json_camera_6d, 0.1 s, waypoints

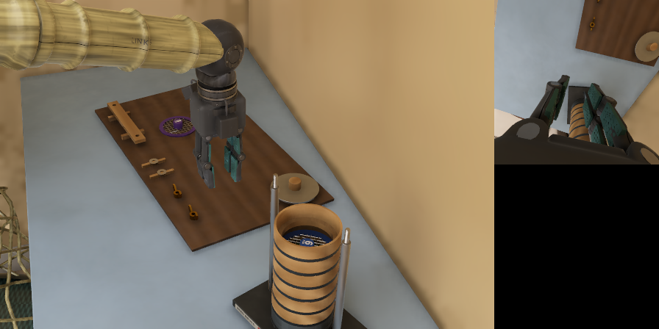R -48 8 1165, 0 81 58, 91 -24 34, 37. Base. Camera 942, 0 -81 -58
{"arm": {"position": [-0.048, 0.008, 1.165], "rotation": [-0.411, -0.530, 0.742, 0.912, -0.237, 0.335], "gripper": 0.037}, "base": [0.000, 0.000, 0.000]}

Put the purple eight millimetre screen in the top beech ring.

{"arm": {"position": [-0.051, 0.003, 1.195], "rotation": [-0.427, -0.531, 0.732, 0.904, -0.246, 0.349], "gripper": 0.037}, "base": [0.000, 0.000, 0.000]}
